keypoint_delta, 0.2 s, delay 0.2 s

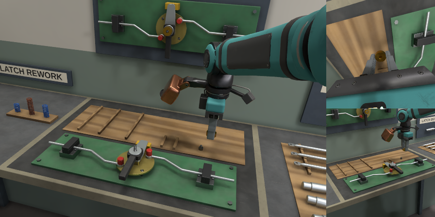R 165 406 668, 0 100 0, -24 0 -97, 28. Camera 480, 2 45 89, 100 -5 0

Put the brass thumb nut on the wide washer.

R445478479474500488522499509
